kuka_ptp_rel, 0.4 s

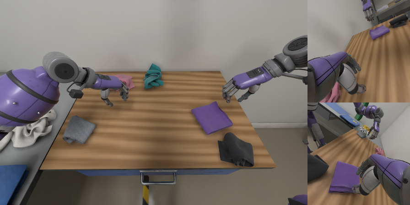R joints -43 121 44 76 149 -64 -96, 497 -330 929, 0 0 -100, 4 100 0, 32, tips 15 23 124, 21 70 125, 4 70 125, -12 71 121. L joints 67 49 -39 111 72 -71 -11, 495 148 922, 1 -2 -100, -58 82 -2, 43, tips 15 -18 124, 21 -76 125, 4 -76 126, -12 -76 122. Torso joints 425. Base. Head 0 50. Camera 166 0 1302, 64 0 -77, 0 -100 0

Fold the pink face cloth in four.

R: GRIP(32.0)
L: PTP_REL {A1 3.79, A2 -5.60, A3 -0.63, A4 -10.11, A5 -5.16, A6 1.57, A7 1.83}
